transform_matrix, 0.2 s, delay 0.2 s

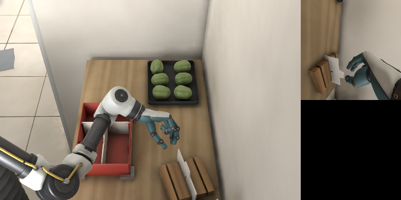R 343 -639 145, -46 -63 -63, 81 -58 -1, 17, tips 15 31 125, 24 63 126, 6 63 125, -10 40 66, -21 39 59. Base. Camera -329 -853 1140, 62 25 -74, 38 -93 0
matrix: 0.358 0.812 -0.461 0.343 0.515 -0.584 -0.628 -0.639 -0.779 -0.012 -0.627 0.145; gripper: 0.017; thumb: 0.015 0.031 0.125; index: 0.024 0.063 0.126; middle: 0.006 0.063 0.125; ring: -0.010 0.040 0.066; little: -0.021 0.039 0.059
base: 0.000 0.000 0.000

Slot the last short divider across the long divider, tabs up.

matrix: 0.448 0.671 -0.591 0.337 0.427 -0.741 -0.518 -0.691 -0.785 -0.020 -0.619 0.145; thumb: 0.015 0.031 0.124; ring: -0.010 0.040 0.065
